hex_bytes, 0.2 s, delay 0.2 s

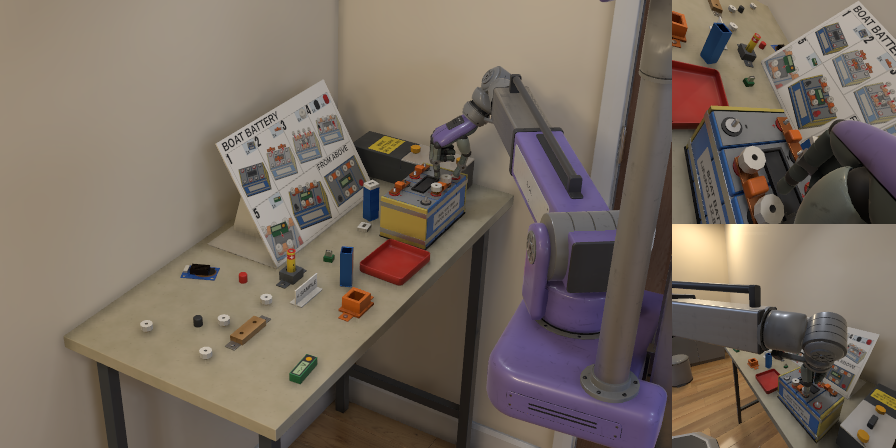R 257 1105 2130, 0 100 1, -99 0 -13, 13, tips 15 25 122, 15 70 123, 6 36 87, -9 31 78, -18 33 70. Base. Camera 1245, 0 50 86, 100 0 0

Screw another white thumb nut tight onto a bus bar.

80680180D7FD7F3583F02801814800800804801800800800800800800800800800800800800
